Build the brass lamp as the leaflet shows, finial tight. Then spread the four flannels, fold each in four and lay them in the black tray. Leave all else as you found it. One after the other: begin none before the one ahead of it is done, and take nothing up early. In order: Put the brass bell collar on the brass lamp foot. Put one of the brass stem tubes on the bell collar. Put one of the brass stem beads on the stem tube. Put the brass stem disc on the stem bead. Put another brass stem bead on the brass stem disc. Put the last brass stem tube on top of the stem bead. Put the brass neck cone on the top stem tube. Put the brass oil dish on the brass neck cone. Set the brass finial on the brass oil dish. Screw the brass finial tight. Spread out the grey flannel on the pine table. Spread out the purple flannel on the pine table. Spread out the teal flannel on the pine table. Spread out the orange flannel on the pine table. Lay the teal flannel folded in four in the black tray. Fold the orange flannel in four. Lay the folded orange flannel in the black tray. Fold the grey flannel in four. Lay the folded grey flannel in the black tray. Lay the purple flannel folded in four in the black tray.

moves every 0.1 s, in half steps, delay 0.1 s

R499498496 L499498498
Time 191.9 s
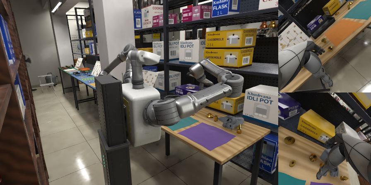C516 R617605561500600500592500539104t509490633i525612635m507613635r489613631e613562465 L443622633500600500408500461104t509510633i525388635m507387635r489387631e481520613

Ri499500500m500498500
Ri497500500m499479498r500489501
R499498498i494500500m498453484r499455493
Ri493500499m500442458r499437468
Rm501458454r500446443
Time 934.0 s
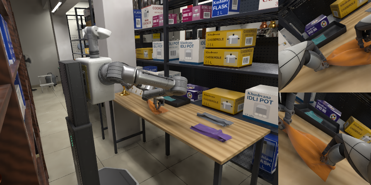C516 R533642605494599509584500554000t517540634i518557636m507547580r489543571e556571510 L511633639506599491416500446000t517458635i518443636m507452568r489453560e417577686

Rt500504500i500495498 Lt503479492
Ri500496499 Lt503479492
Rt501506500 Lt503479492
Rt501507500 Lt503479492
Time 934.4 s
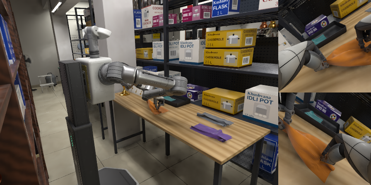C516 R533642605494599509584500554000t517540635i518556636m507547580r489543571e556571510 L511633639506599491416500446000t517458635i518443636m507452568r489453560e417577686

Rt502508499 Lt503479492
Rt501508497i501494498 Lt503479492
Rt502515495i503486495m500500497r500501497 Lt503479492
Rt503522491i504479491r500500497 Lt503479492
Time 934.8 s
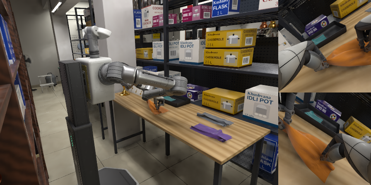C516 R533642605494599509584500554000t517541636i518556636m507547580r489543571e556571510 L511633639506599491416500446000t517458635i518443636m507452568r489453560e417577686

Rt503523491i504478491m500500496r500500497 Lt503479492
R497490497t503523491m500500497r500500497 L499492496t503479492
R497482497t503523491i504479491m500500497r500500497 L499486496t503479492
R499474496t503524491m500500497r500500497 L499480496t503479492
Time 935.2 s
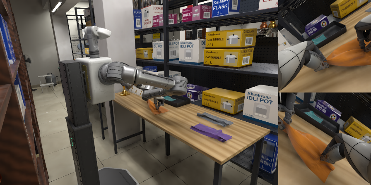C516 R533641605494599509584500554000t517541635i518555635m507547575r489544567e556570510 L511632639506599491416500446000t517458635i518443636m507452568r489453560e418576686

R499466496t503524491m500500497r500501497 L497476497t503479492
R499464496t503524491m500500497r500501497 L499474498t503479492e507480506
R499464498t503524491m500500497r500501497 L499474498t503479492
R499462498t503524491m500500497r500501497 L499474498t503479492
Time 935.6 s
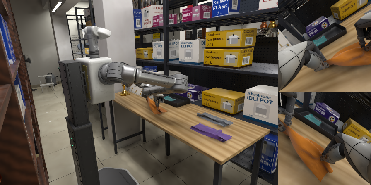C516 R533634605495599509584500554000t517541635i518555635m507548572r489545563e557566510 L511627639506599491416500446000t517458635i518443636m507452568r489453560e418573687

R502462499t503524491m500500497e506470504 L502472499t503479492
R502464499t503524491m500501498r500501499e506468504 L502472499t503479492
R502464499t503524491r500501499 L502474499t503479492
R502464499t503524491m500501499 L500474500t503479492
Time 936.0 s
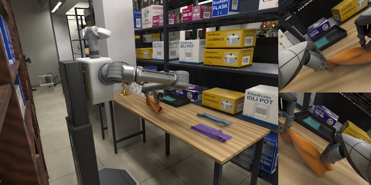C516 R533626605494599509584500554000t517541635i518555635m507548568r489546561e558560510 L512622639506599491416500446000t517458635i518443636m507452568r489453560e419569688

R503462501t503524491 L500474500t503479492
R502464499t503524491 L502472499t503479492
R502464499t503524491 L502474499t503479492
R502462499t503524491 L500474500t503479492
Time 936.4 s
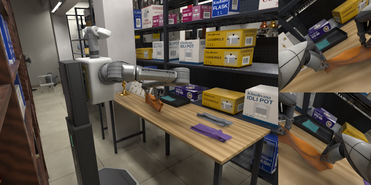C516 R534619605494599509584500554000t517541635i518555635m507549568r489546560e559555510 L512616639506599491416500446000t517458635i518443636m507452568r489453560e420566689

R502464499t503524491e503468503 L500474500t503479492
R500472500t503524491e503476501 L501478497t503479492
R500480500t503524491 L499486498t503479492
R502488499t503524491 L499490498t503479492
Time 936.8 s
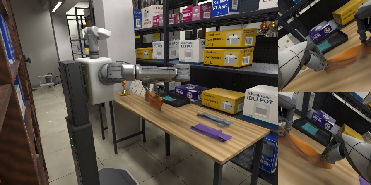C516 R534612605494599509584500554000t517541635i518555635m507549568r489546560e560550510 L513612640506599491416500446000t517458635i518443636m507452568r489453560e420563689

Rt503524491 Lt503479492
R499498498t503524491 Lt503479492
Rt503524491 Lt503479492
Rt503524491 Lt503479492
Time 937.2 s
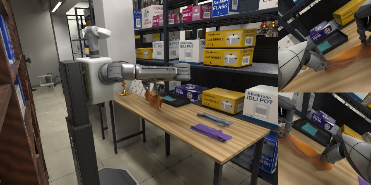C516 R535611606494599509584500554000t517541635i518555635m507549568r489546560e560550510 L513611640506599491416500446000t517458635i518443636m507452568r489453560e420563689

Rt503524491 Lt503479492
Rt503524491 Lt503479492
Rt503524491 Lt503479492
Rt503524491 Lt503479492
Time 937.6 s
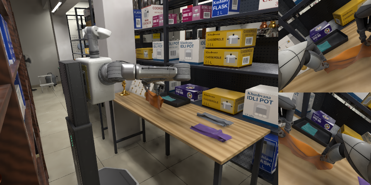C516 R535611606494599509584500554000t517541635i518555635m507549568r489546560e560550510 L513611640506599491416500446000t517458635i518443636m507452568r489453560e420563689

Rt503524491 Lt503479492
Rt503524491 Lt503479492
Rt503524491 Lt503479492
Rt503524491 Lt503479492
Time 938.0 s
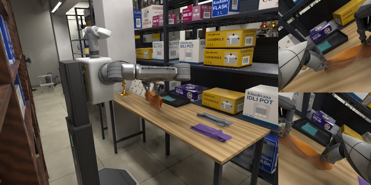C516 R535611606494599509584500554000t517541635i518555635m507549568r489546560e560550510 L513611640506599491416500446000t517458635i518443636m507452568r489453560e420563689

Rt503524491 Lt503479492
Rt503524491 Lt503479492
Rt503524491 Lt503479492
R503494501t503524491 L504498500t503479492
R509490505t503524491 L511496506t503479492
R517484510t503524491 L520494512t503479492
R525480514t503524491 L526492516t503479492e514488499
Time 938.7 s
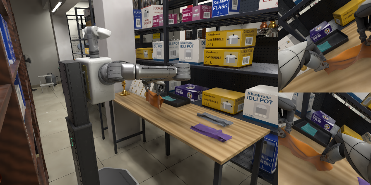C516 R536610607494599509584500554000t517541635i518555635m507549568r489546560e560548510 L514611641505599491416500446000t517458635i518443636m507452568r489453560e422563689

R526478516t503524491 L531490518t503479492e515484500
R526476516t503524491 L531490518t503479492
R526476516t503524491 L528492517t503479492
R526480516t503524491 L527496519t503479492
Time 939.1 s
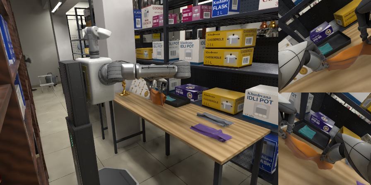C516 R542605610494599509584500554000t517541635i518555635m507549568r489546560e560545510 L521609645505599491416500446000t517458635i518443636m507452568r489453560e425560689

R526486516t503524491e501488508 L529502519t503479492
R528494517t503524491e499490509 L528506517t503479492
R531502518t503524491 L528510517t503479492
R528506517t503524491 L528512517t503479492
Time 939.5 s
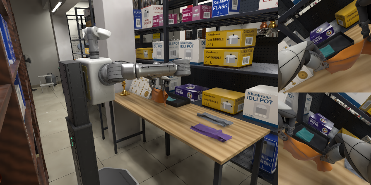C516 R549603615494599509584500554000t517541635i518555635m507549568r489546560e560543512 L528610649505599491416500446000t517458635i518443636m507452568r489453560e428561688

R526512516t503524491 L522516513t503479492
R522514513t503524491 L516518509501500497500t503479492
R514520507t503524491 L506524504502500495500t503479492
R503524501t503524491 L497528499504500494500t503479492
